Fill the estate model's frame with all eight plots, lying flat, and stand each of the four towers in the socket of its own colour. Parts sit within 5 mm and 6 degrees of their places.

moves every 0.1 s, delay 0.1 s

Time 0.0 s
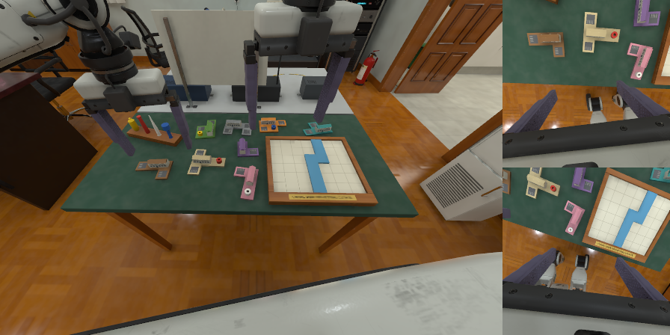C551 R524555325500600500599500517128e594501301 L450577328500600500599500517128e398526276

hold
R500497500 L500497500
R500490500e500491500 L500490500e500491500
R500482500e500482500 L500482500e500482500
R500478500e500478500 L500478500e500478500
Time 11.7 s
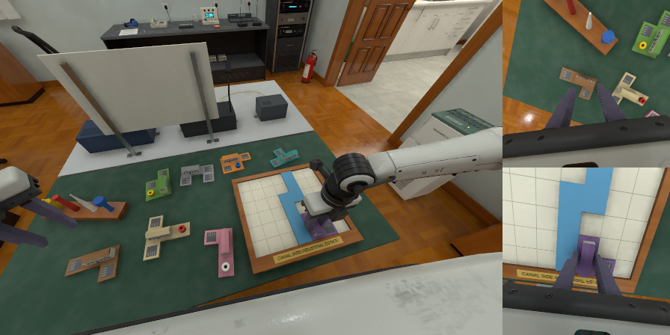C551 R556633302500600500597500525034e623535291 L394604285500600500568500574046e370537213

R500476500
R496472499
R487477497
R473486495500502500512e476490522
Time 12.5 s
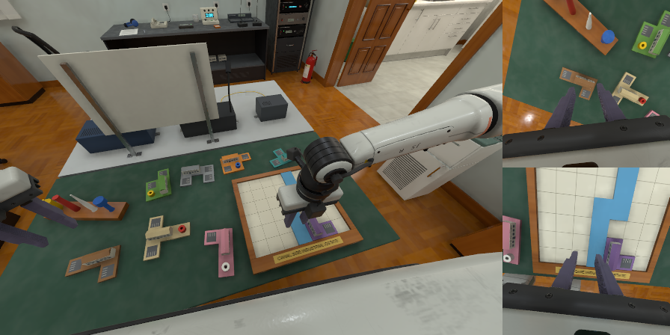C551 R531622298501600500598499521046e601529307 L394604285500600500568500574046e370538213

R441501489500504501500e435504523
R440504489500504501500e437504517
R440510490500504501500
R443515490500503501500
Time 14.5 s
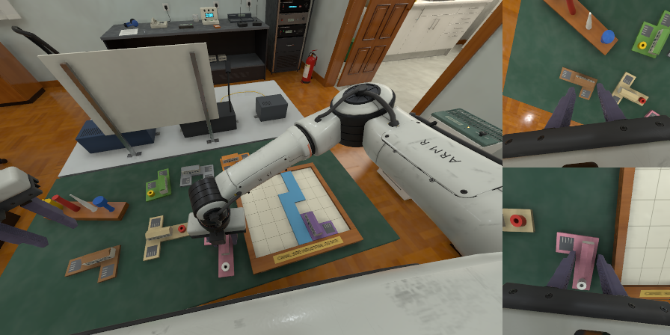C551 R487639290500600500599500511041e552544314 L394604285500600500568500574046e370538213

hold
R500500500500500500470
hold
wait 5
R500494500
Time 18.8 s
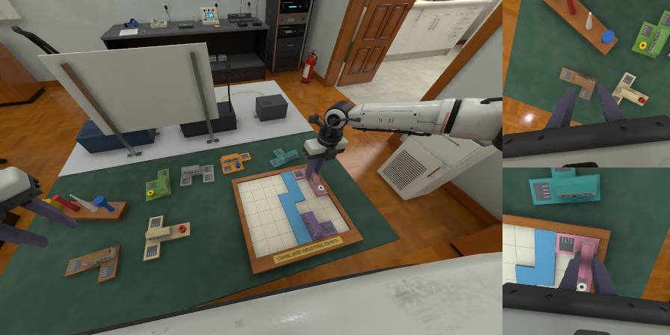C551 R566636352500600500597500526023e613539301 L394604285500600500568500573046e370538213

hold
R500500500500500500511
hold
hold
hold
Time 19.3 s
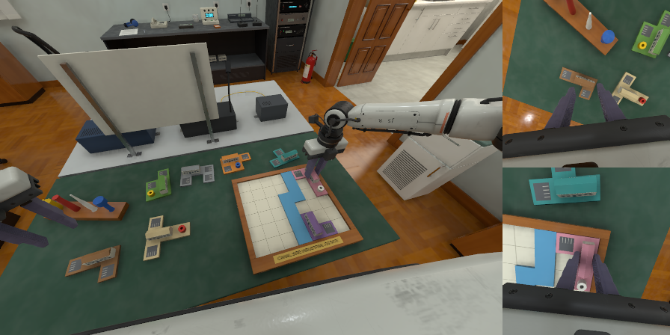C551 R566636352500600500597500526034e613539301 L394604285500600500568500574046e370538213

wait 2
R500498500
R500494500
R499485501500502500500
R498472504500505500500
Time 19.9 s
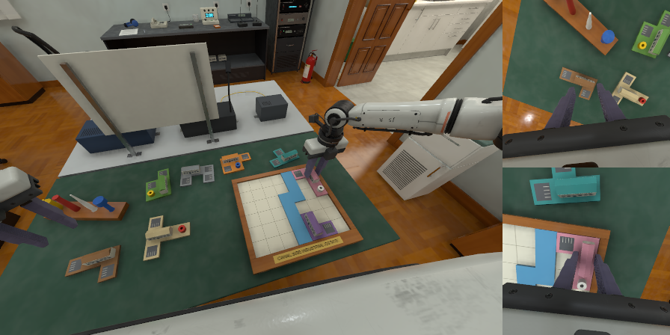C551 R566634352500600500597500526034e613538300 L394604285500600500568500574046e370538213

R495463509500512500500e497484502
R490460516500522500500e489481507
R487467522500529499512
R485479524499533499500
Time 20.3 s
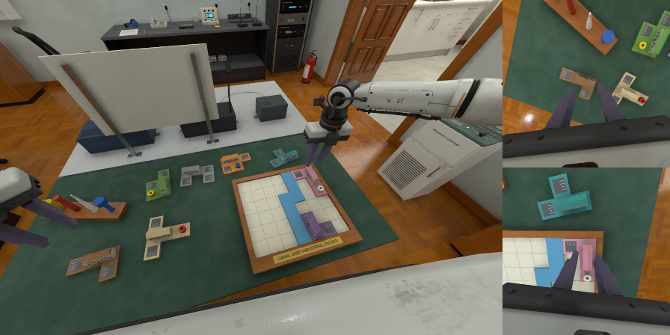C551 R562616359500600500600500494034e609530303 L394604285500600500568500574046e370538213

R484490525500534500500
R485501525500534500500
R485511526500535500500
R484522526501535500500 L500500500
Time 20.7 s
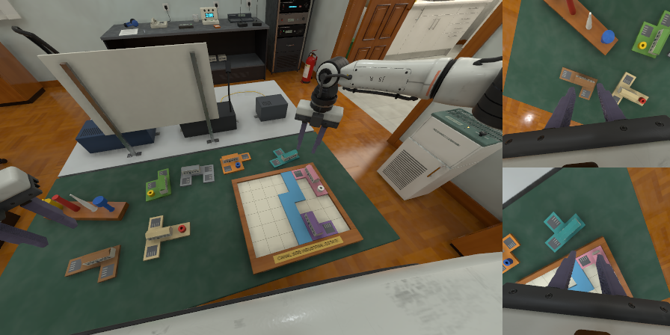C551 R556615368500600499587500450046e597532310 L394604285500600500568500574046e370538213

R485530524501533500500
R487532522501529500500
R490528517501523499500
R495518510501514499500
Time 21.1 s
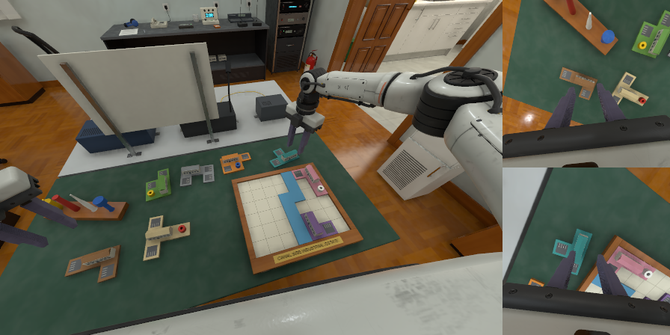C551 R550627378500600499554499416046e581541314 L394604285500600500568500573046e370538213

R498509505501506500500
hold
R500501501501500500500
hold
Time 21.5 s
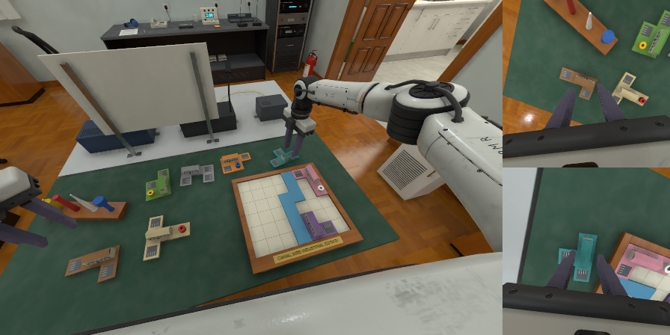C551 R549631380500600499546500411046e579543315 L394604285500600500568500573046e370537213

hold
R501505500
R501511500
R500515500
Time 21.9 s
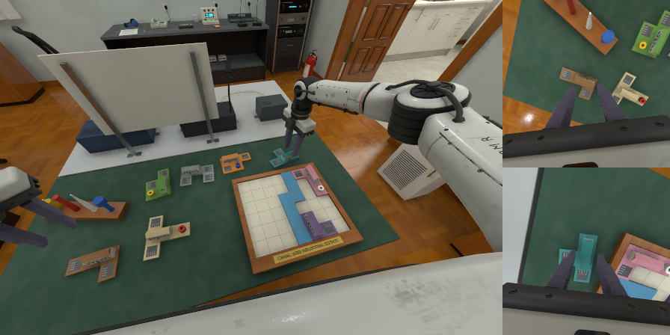C551 R549633380500600500546500411046e579545315 L394604285500600500568500574046e370538213

R499514501
R499512501
R500509500500501500460
R500506500500501500460
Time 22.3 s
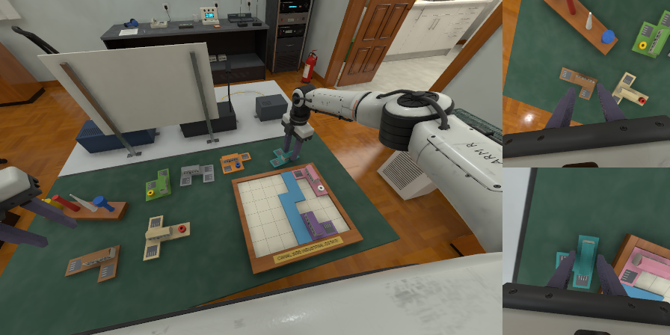C551 R549638380500600500545500411046e577548315 L394604285500600500568500574046e370537213

R500504500500500500460
hold
R500500500500500500460
R500500500
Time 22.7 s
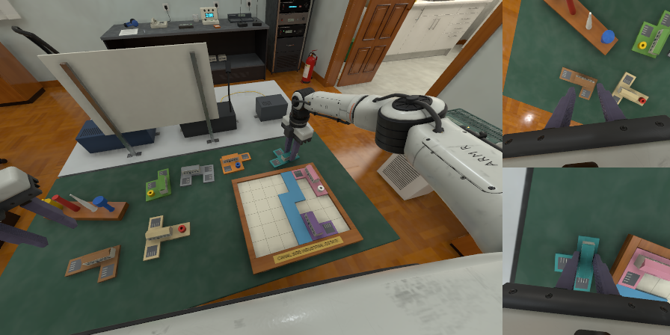C551 R549639380500600500545500411023e576549315 L394604285500600500568500574046e370538213

hold
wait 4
R500494500
R501487498500499500500
R504475492500495500500
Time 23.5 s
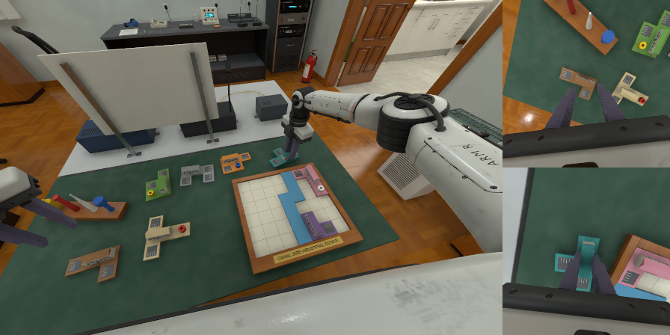C551 R549636380500600500547500412023e578547314 L394604285500600500568500574046e370537213

R508465483500489500500e535469495
R513469470500481500500e545469489 Le501500500
R518480457499474500500e551476482
R522489449498468500500
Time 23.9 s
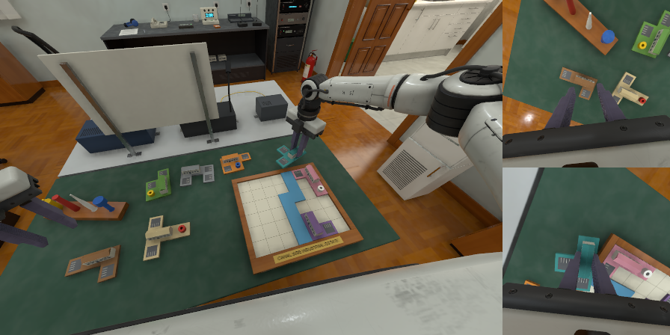C551 R556624365500600501573501431023e597535310 L394604285500600500568500573046e370538213

R524496443498464500500
R525500440498463500500
R525500440498462500500
R525500441498462500500
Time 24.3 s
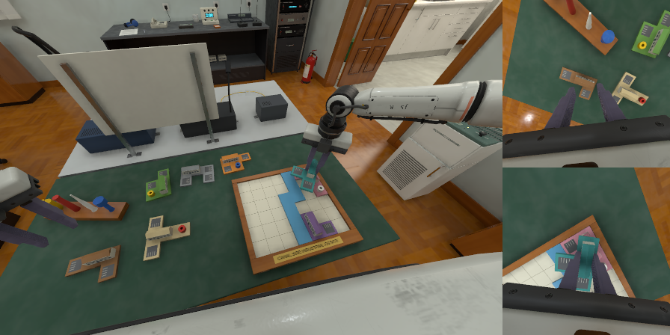C551 R566624339500600501598500481023e619532295 L394604285500600500568500573046e370538213

R524501442499463500500e535501461
R520505451499469500500e527502466
R515510463499477499500
R510516478499486499500
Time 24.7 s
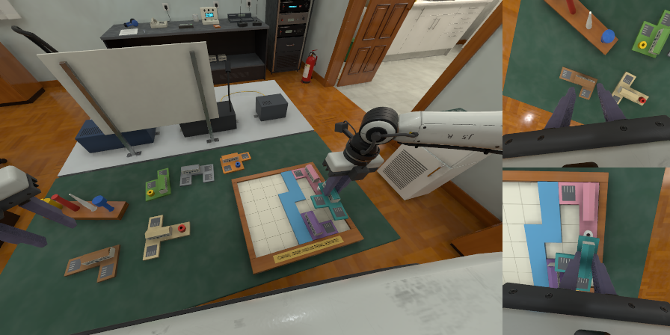C551 R574626320500600501597499523023e632533280 L394603285500600500568500574046e370537213

R504519491
R501515498499499500500
R500509500
R500504500
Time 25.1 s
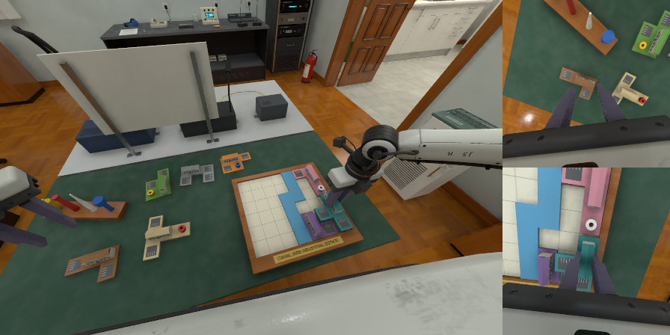C551 R575632319500600500597500525023e632535280 L394603285500600500568500574046e370537213

hold
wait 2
R500500501
R500501501
R500503501
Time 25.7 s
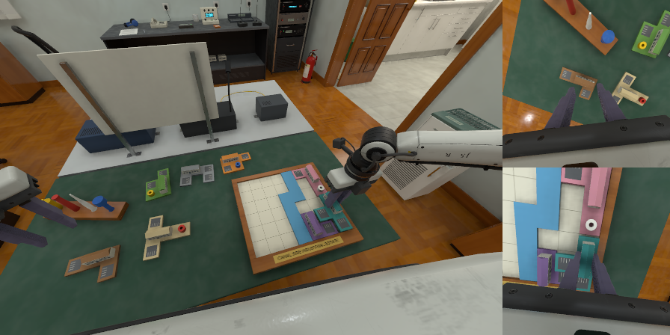C551 R575632319500600500597500525023e632535280 L394603285500600500568500573046e370537213

R500504501
R500505500
R500506499
R500505499
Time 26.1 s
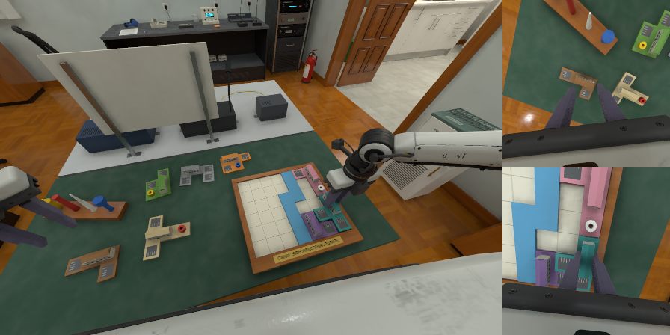C551 R575635319500600500597500525023e631536281 L394603285500600500568500573046e370537213

hold
hold
R500500500500500500511
L502500503500499500500
L506500509500497500500
